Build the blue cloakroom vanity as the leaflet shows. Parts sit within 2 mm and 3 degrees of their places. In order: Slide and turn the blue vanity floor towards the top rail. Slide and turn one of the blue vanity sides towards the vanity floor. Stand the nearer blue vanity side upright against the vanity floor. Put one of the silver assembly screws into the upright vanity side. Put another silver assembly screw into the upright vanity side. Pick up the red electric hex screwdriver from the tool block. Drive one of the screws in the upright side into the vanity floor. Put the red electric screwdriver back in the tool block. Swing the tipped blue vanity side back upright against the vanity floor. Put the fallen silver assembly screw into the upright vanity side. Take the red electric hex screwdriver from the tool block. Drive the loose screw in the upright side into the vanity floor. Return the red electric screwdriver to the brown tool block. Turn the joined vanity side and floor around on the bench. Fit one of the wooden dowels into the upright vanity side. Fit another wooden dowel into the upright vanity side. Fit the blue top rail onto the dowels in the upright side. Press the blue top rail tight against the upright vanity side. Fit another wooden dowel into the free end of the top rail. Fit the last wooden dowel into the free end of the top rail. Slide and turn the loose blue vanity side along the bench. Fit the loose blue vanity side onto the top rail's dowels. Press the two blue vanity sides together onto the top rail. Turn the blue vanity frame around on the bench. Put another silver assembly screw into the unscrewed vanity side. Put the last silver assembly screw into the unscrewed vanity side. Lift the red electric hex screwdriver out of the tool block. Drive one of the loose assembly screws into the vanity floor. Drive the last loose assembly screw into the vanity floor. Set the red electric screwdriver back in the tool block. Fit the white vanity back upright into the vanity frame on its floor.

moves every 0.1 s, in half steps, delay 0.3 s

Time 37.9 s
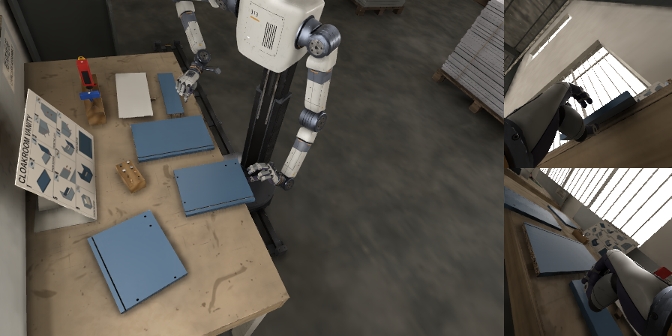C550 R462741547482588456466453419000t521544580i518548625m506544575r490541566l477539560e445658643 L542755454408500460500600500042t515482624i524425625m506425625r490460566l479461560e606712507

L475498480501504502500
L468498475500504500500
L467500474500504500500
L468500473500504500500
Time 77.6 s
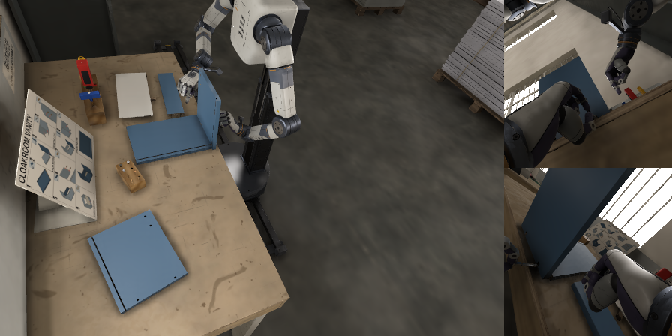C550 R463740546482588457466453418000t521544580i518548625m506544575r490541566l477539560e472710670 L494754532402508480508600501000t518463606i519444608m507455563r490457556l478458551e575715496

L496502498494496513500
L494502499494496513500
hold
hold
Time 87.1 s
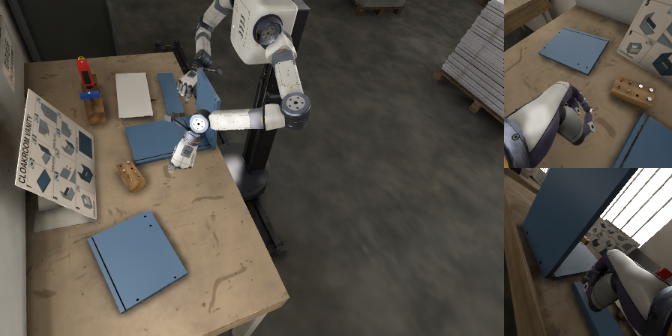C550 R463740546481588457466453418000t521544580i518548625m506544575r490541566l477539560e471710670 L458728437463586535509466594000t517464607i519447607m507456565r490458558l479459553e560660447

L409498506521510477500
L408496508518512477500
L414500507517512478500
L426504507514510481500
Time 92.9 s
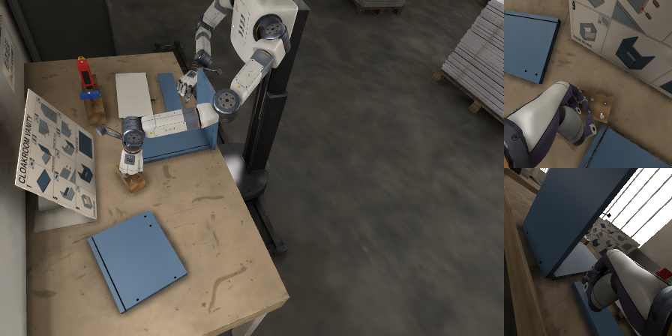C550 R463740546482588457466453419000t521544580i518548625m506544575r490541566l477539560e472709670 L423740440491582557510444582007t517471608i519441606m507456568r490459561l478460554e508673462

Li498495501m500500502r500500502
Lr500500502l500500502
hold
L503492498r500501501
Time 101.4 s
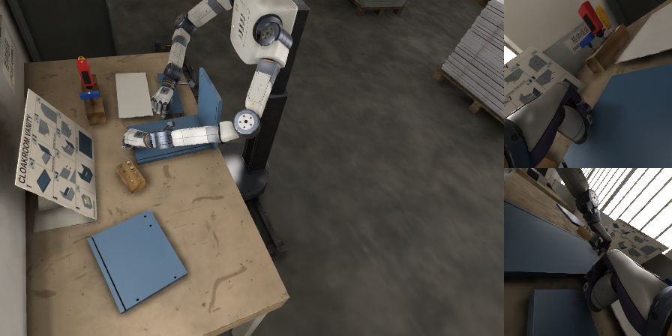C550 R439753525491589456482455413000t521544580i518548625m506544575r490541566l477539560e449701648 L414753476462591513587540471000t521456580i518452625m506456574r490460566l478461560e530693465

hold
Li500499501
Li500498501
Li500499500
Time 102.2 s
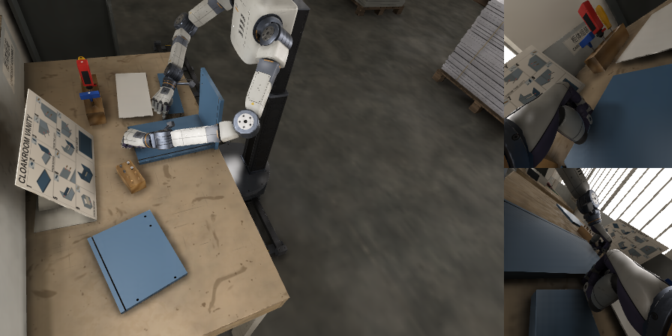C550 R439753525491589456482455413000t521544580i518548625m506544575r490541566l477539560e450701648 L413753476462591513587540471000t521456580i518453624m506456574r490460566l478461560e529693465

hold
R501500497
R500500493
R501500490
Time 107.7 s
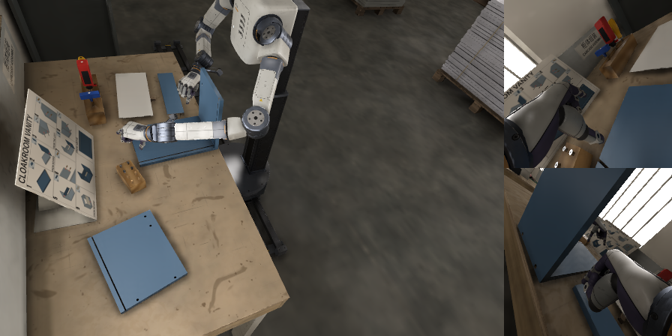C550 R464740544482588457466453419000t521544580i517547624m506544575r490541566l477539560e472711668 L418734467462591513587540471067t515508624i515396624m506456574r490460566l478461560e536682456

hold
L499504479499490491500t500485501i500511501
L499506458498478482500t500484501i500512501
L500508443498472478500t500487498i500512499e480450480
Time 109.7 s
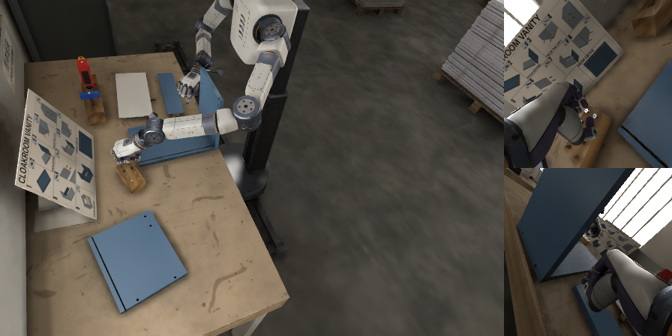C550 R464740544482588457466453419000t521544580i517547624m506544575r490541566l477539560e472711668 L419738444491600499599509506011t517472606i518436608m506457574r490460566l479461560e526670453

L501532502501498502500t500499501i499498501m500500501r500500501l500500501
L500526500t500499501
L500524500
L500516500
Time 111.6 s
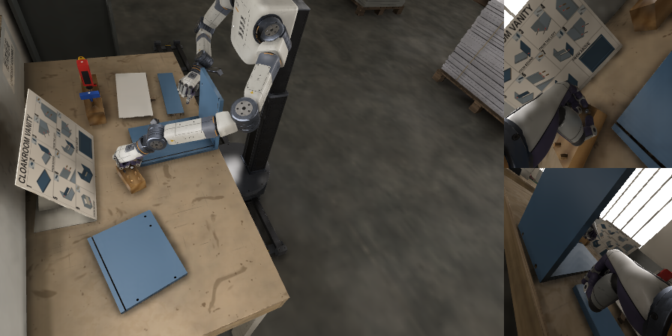C550 R464740544482588456466453419000t521544580i517547624m506544575r490541566l477539560e472711668 L419746444490599500599510507008t517470606i517436608m506457574r490460567l479461560e525674455

Lt500499501i500506500
Lt500503501i500505500
Lt501501500i501502499r500500499l500500499
Lt501498499i501503498m500500497r500500497l500500497
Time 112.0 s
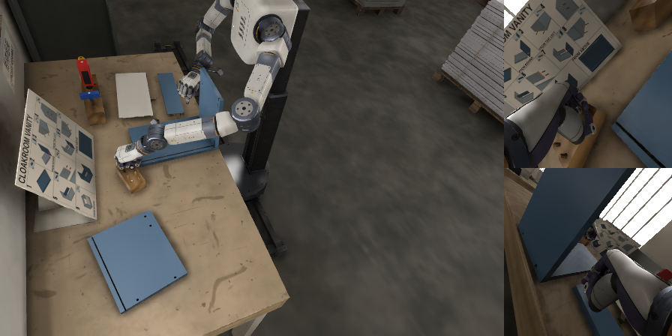C550 R464740544482588456466453419000t521544580i517547624m506544575r490541566l477539560e472711668 L419746444490599500599510507001t517466606i518443608m506457574r490460567l479461560e525674455

Lt501495498i501503497l501500497
Lm500500497r500500497l501499497
Li500505498m500500497r500500497l501499497
Lt500497500m500500497r500500497
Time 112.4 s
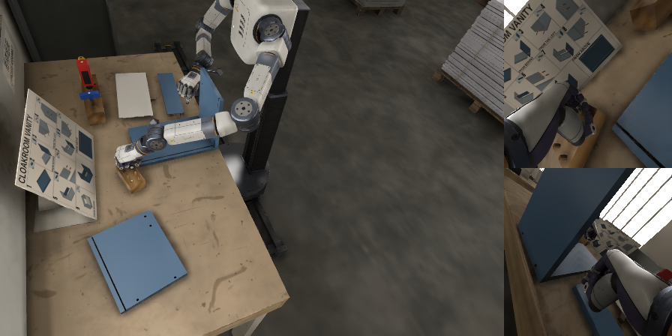C550 R464740544482588456466453419000t521544580i517547624m506544575r490541566l477539560e472711668 L419746444490599500599510507000t517465605i519445608m506457573r490460565l478461558e525674455

hold
Lm500500497r500500497l500500498
hold
Lm500500497r500499497l500499498
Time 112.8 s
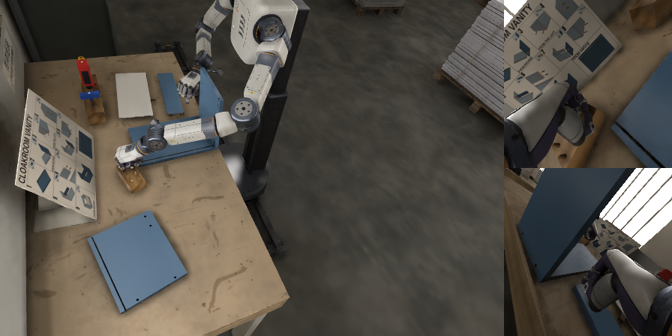C550 R464740544482588456466453419000t521544580i517547624m506544575r490541566l477539560e472711668 L419746444490599500599510507000t517464604i519446607m506457569r490460561l479460555e525674455

L500504500
L500502500m500499497l500499498
L500496500r500499499
L502492499
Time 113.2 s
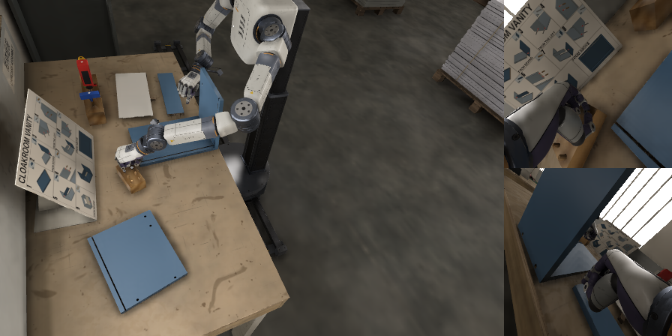C550 R464740544482588456466453419000t521544580i517547624m506544575r490541566l477539560e472711668 L419746444490599500599510507000t517464604i519446607m506457565r490459558l479459552e525674455

L502484499t501496499i501505498m500499499r500499499
L502476499
L500470500
L500468500t501495498r499499499
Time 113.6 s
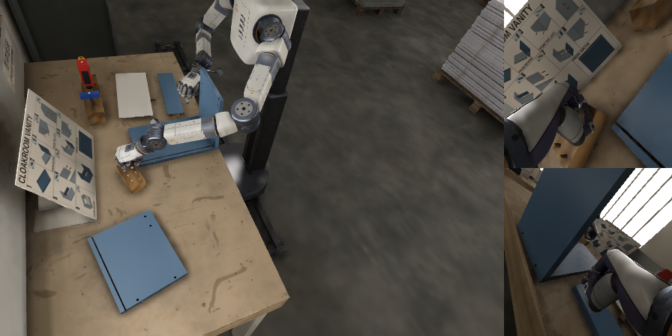C550 R464740544482588457466453419000t521544580i517547624m506544575r490541566l477539560e472711668 L419745444490599500599510506000t517464605i519446607m506455563r490458557l478459551e526673454

L500464500t500496499i500503500
L500460500m500500501r500499500e502474489
L500456500i500503499r500500501l500500501e505474490
L500454500t501497498m500501502r500500502
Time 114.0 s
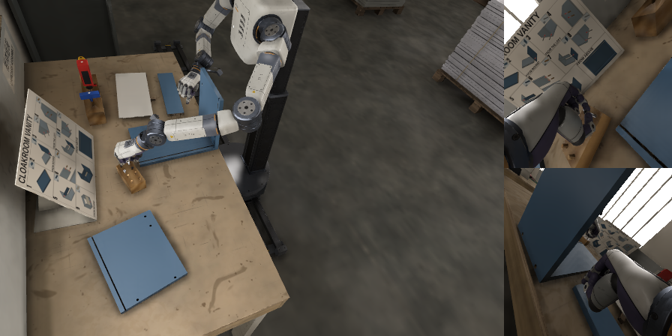C550 R464740544482588457466453419000t521544580i517547624m506544575r490541566l477539560e472711668 L420739444490599500599510507000t518464606i519446608m506455562r490458556l478459551e527671453

L500462500m500501502l501500502
L500470500m500501502l501501502
L498484501m500500502r500501501
hold
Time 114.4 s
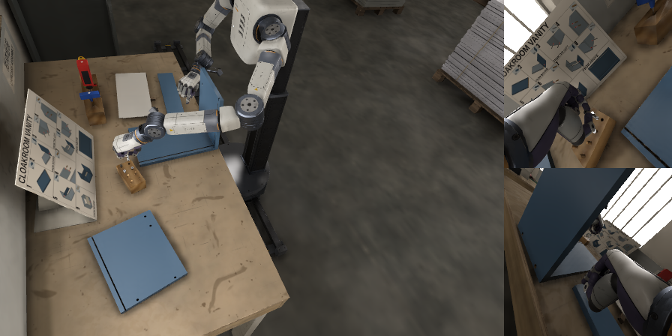C550 R464740544482588457466453419000t521544580i517547624m506544575r490541566l477539560e472711668 L420730444490599500599510507000t518464606i519446608m506456564r490458558l478459552e528666451

L500500500
hold
hold
L520504502497502507500
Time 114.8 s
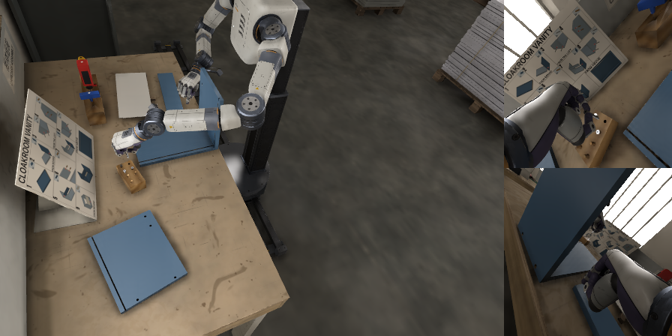C550 R464740544482588457466453419000t521544580i517547624m506544575r490541566l477539560e472711668 L419728444490599500599510506000t518464606i519446608m506456566r490458559l479460553e528666451

L544506503496502517500
L577512501496504527500
L595512504494504532500
L589514505493504530500
L568510507494504525500m500500499r500499499l500499499
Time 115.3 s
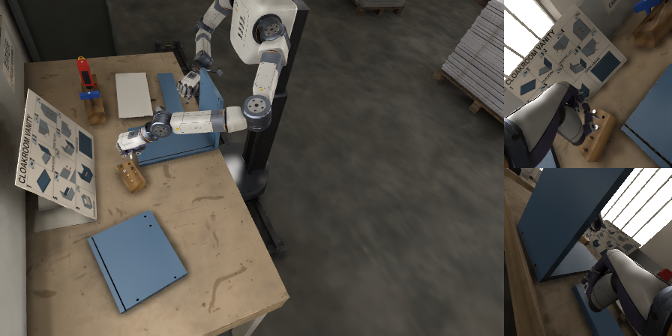C550 R464740544482588456466453419000t521544580i517547624m506544575r490541566l477539560e472711668 L427729444480598498598520505000t518464606i519446608m506456566r490458559l479460553e539665448

L553510505498504520500t501495498i501504498m500500498
L550510504497504518500r500499498l500499498
L548510505497502518500m500499498
L546508506498502515500
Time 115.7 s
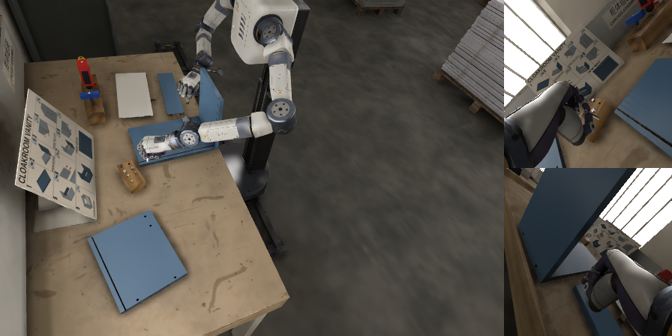C550 R464740544482588456466453419000t521544580i517547624m506544575r490541566l477539560e472711668 L441731445462592495593538501000t518464606i519446608m506456565r490458558l478459553e557664448

L547510503498500515500
L544508503498500515500
L547512503498500515500i501505497r500499499
L557510504497500518500t501494497
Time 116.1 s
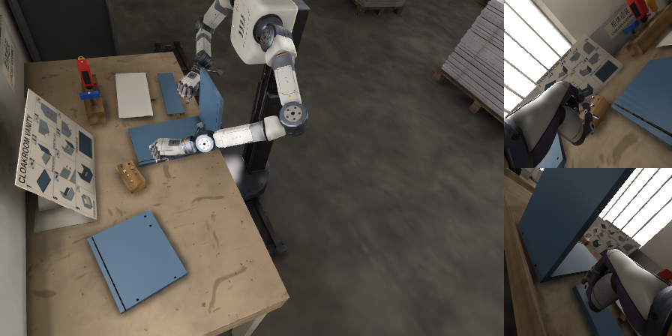C550 R464740544482588456466453419000t521544580i517547624m506544575r490541566l477539560e472711668 L450732446451587494587549499000t518464606i519446608m506455563r490457557l478458551e569669452

L571514507496500524500
L584516509497498528500e581544565
L597520512497498533500e585546579
L609522516496496535500e583542587
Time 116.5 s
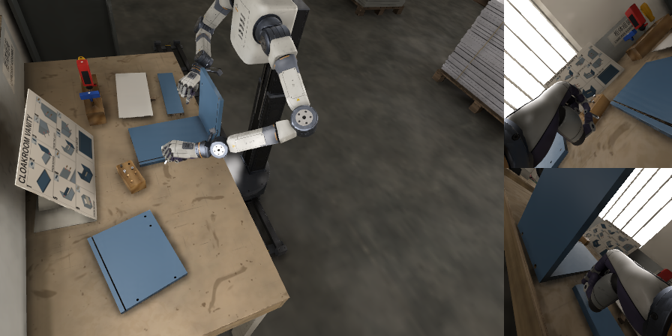C550 R464740544482588456466453419000t521544580i517547624m506544575r490541566l477539560e472711668 L461734447440580492580560498000t518464606i520447608m506455563r490457556l478458551e582676459

L617524520497492537500
L616526526499490539500
L614526534500486538500
L607526541501484535500
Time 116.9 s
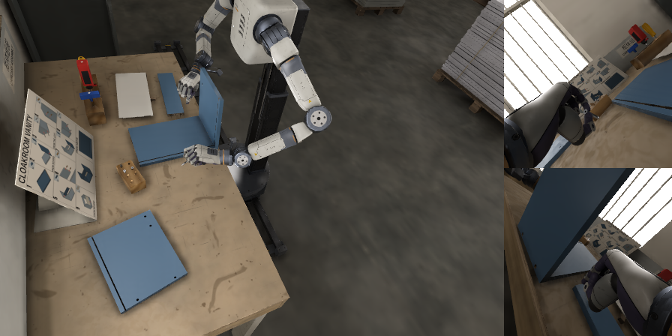C550 R464740544482588456466453419000t521544580i517547624m506544575r490541566l477539560e472711668 L481737449424563489564577499000t518464605i520447608m506455563r490457556l478458551e599684476

L601528552501482535500
L590528564500480533500
L578528578500478531500
L563528592499478529500
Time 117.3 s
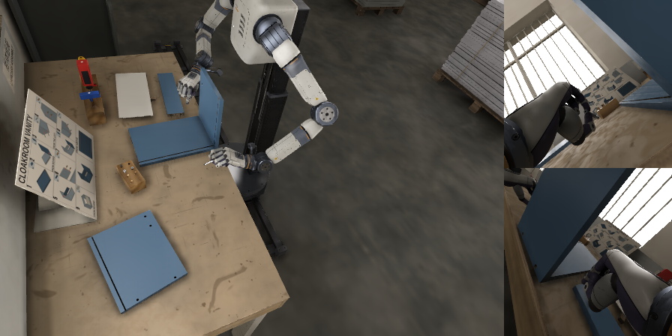C550 R464740544482588456466453419000t521544580i517547624m506544575r490541566l477539560e472711668 L503741456412543480543590504000t518464605i520447608m506455563r490457556l478458551e609691495

L543526601498480527500
L526524604496482524500
L506522610496484519500
L491520612495488518500t501495498i500504498e475530565
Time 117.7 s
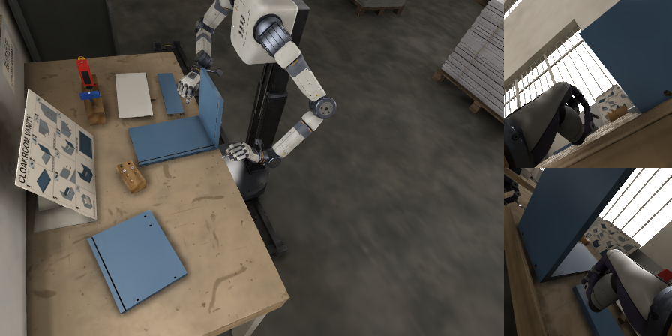C550 R464740544482588457466453419000t521544580i517547624m506544575r490541566l477539560e472711668 L517745473409524466523597509000t518464605i520447608m506455563r490457556l478458551e612698517

L480518614494492516500t501497498i500503499r500501500e471528540
L474518611492496514500t501497499i500502500m500501502r500501502l501500501e470528512
L467518609492498514500i500503499l501501502e465530496
L462516605492500514500t500496498e456536490
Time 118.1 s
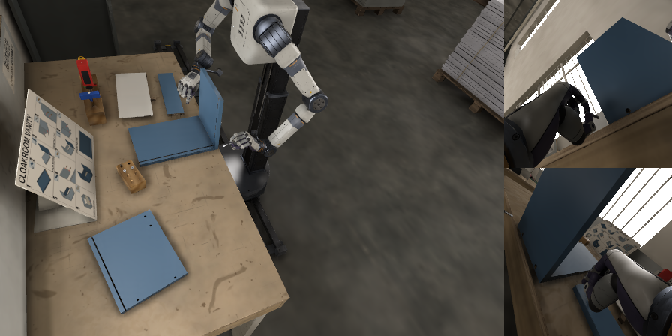C550 R464740544482588456466453419000t521544580i517547624m506544575r490541566l477539560e472711668 L517749495411511456509599506000t518464606i519446608m506455563r490457556l478458551e607704532

L458514605491502513500t501495498i501504498e449536509
L457514603492504510500i501505497m500499499r499500499l500499499e446536530
L454514595492504510500t501494497r499500498
L455512578494504509500m500499498r500499498
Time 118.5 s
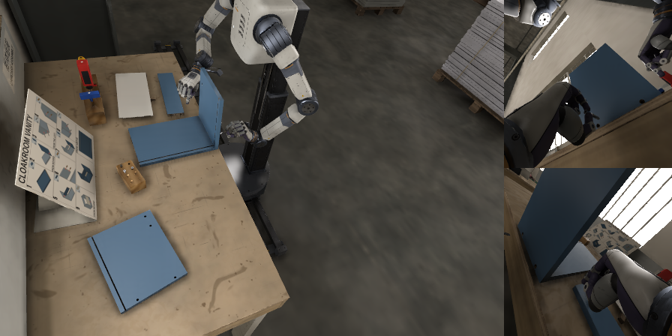C550 R464740544482588457466453419000t521544580i517547624m506544575r490541566l477539560e472711668 L510752517411500455499600501000t518464606i519446609m506456565r490458558l479459553e598711533

L458508546496502505500l500500499
L463504516
L472502497498502501500
L481500493
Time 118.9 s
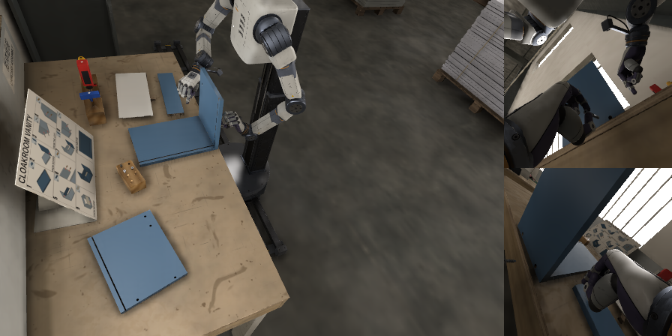C550 R464740544482588457466453419000t521544580i517547624m506544575r490541566l477539560e472711668 L502754533410492456493600497000t518464606i519446608m506455563r490457556l478458551e588716540

L490500495
hold
hold
hold
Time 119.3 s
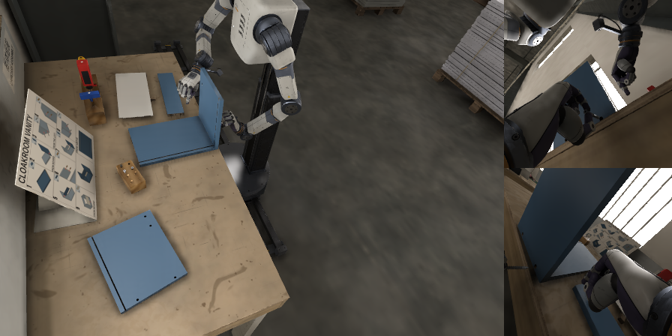C550 R464740544482588457466453419000t521544580i517547624m506544575r490541566l477539560e472711668 L497754533410492457492600496000t518464606i519446608m506455563r490457556l478459551e585718540

L495498496
L489496493
L485496491
L486498492
L487500494
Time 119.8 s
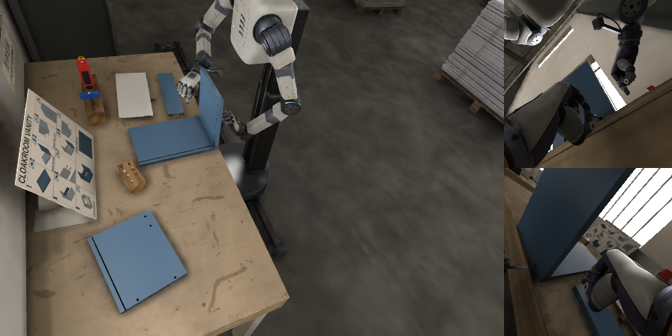C550 R464740544482588457466453419000t521544580i517547624m506544575r490541566l477539560e472711668 L496754532410492457492600496000t518464606i519446608m506455563r490457556l478459551e585718539

L490500495
L493500497
hold
hold
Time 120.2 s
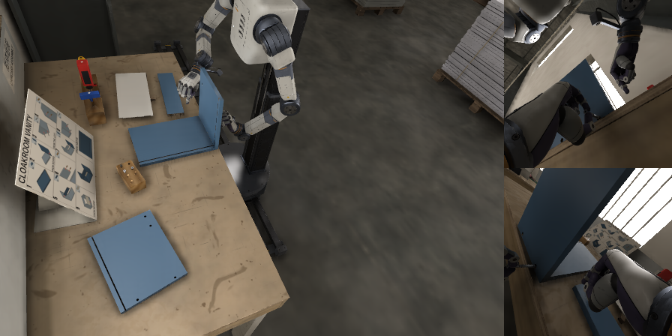C550 R464740544482588457466453419000t521544580i517547624m506544575r490541566l477539560e472711668 L494753531410492457492600496000t518464606i519446608m506455563r490457556l478459551e583719539

hold
L493500497
L490500495
L487500494
L490500495
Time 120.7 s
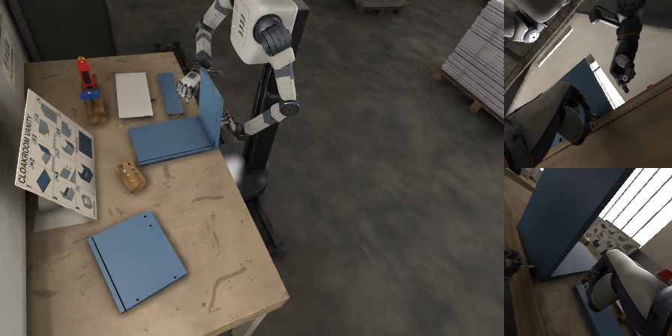C550 R464740544482588457466453419000t521544580i517547624m506544575r490541566l477539560e472711668 L493753530410492457492600496000t518464606i519446608m506455563r490457556l478459551e583719539

L491500496
L493500497
hold
L496500498
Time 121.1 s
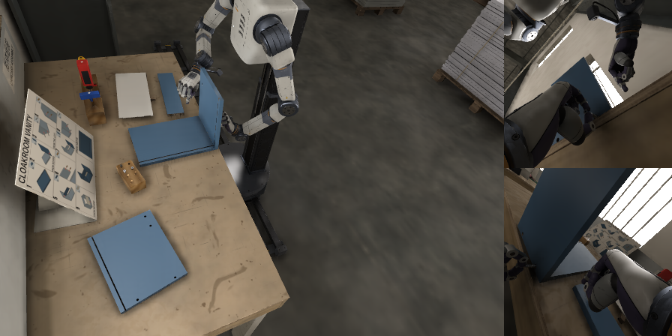C550 R464740544482588457466453419000t521544580i517547624m506544575r490541566l477539560e472711668 L491753529410492457492600496000t518464606i519446608m506455563r490457556l478459551e582719538

hold
hold
hold
Lt500497499i500503499
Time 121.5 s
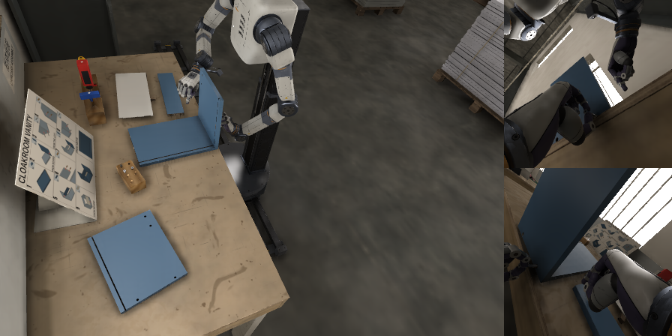C550 R464740544482588457466453419000t521544580i517547624m506544575r490541566l477539560e472711668 L490753529410492457492600496000t518464605i519446608m506455563r490457556l478459551e581720538

Lt500500499i500501500
Lt500502500i500498500
Lt500504500i499496499
Lt500508500i499489499m500500502r500501502l500501501
Lt500508501m500501506r500500504l501503503
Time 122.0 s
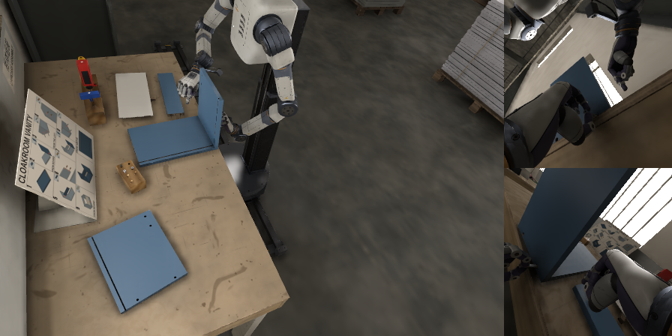C550 R464740544482588457466453419000t521544580i517547624m506544575r490541566l477539560e472711668 L490753529410492457492600496000t517464605i519446609m506455563r490457556l478459551e581720538

Lt500504501i499494500r500501504l501502505
Lt500498501i500499500m500500506
Lt500497500m500500505r500503504
Lm500501505r500502505l500500502
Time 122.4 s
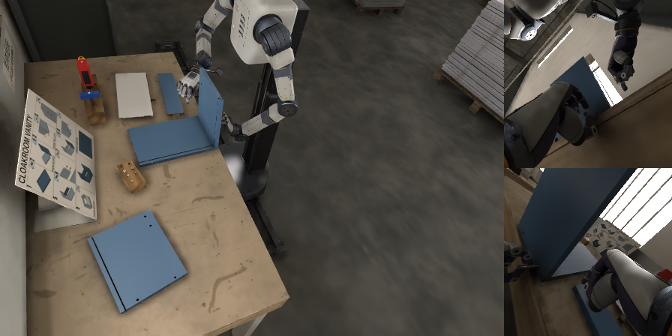C550 R464740544482588457466453419000t521544580i517547624m506544575r490541566l477539560e472711668 L490753529410492457492600496012t517473606i518436608m506455567r490457559l479461553e581720538

hold
Ll500500502
L507500503r500500501
L517500508l500500502
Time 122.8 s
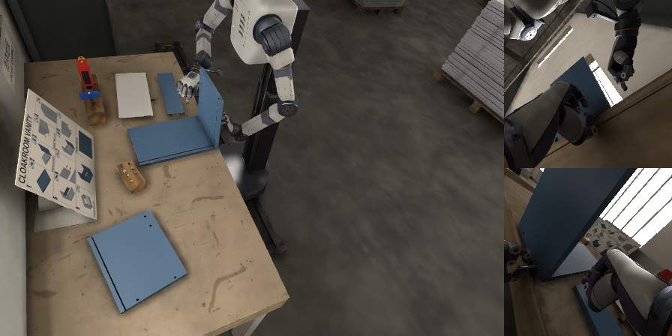C550 R464740544482588457466453419000t521544580i517547624m506544575r490541566l477539560e472711668 L490753529410492457492600496009t517470606i518435608m506456573r490460564l479461557e581720538

L530502507501500497500
L547506499500504493500
L560512476500510486500
L569518449499516477500
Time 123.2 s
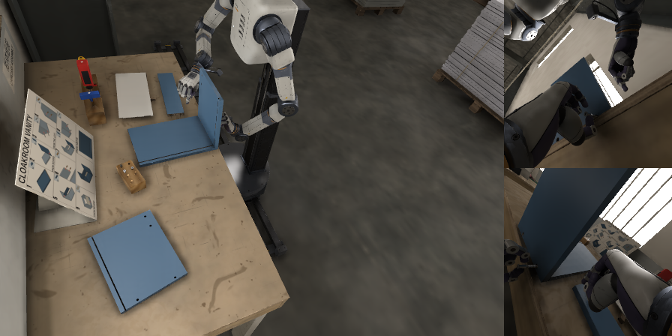C550 R464740544482588457466453419000t521544580i517547624m506544575r490541566l477539560e472711668 L492753530410492457493600496009t517470606i518435608m506457574r490460566l478461559e584719539

L571520424501522471500
L566514413501524468500
L555504408507524470500
L544494406511524472500
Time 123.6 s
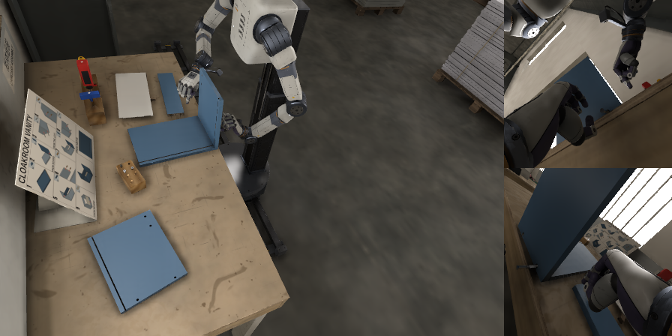C550 R464740544482588456466453419000t521544580i517547624m506544575r490541566l477539560e472711668 L504756524407503464505600496009t517470606i518435608m506457574r490460566l478461560e597712529

L529482401514526474500
L513472397518526477500e525430382
L491462397520526480500
L473456398522526482500
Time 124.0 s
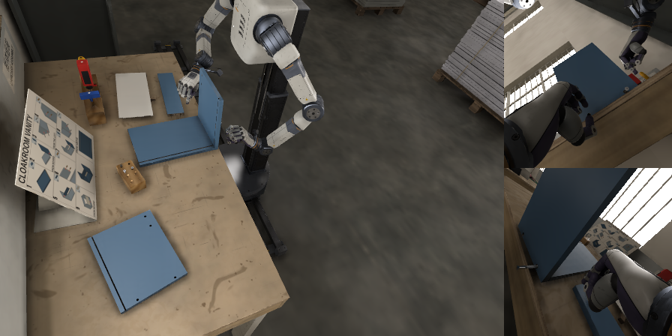C550 R464740544482588456466453419000t521544580i517547624m506544575r490541566l477539560e472711668 L514758506405524482525597499009t517470606i518435608m506457574r490460566l478461560e608699509

L456452400520524483500
L443452406520520483500
L429454415517516482500
L422458422514514481500
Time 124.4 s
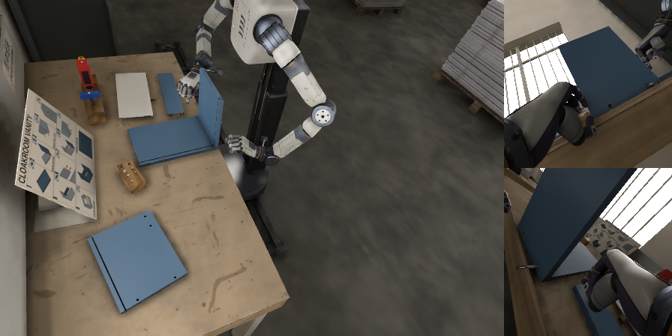C550 R464740544482588457466453419000t521544580i517547624m506544575r490541566l477539560e472710668 L512750486408539505539592506009t517470606i518435608m506457574r490460566l478461560e607686486

L413462427513510480500
L407466431512508478500
L402470439508504476500
L397474442505500471500
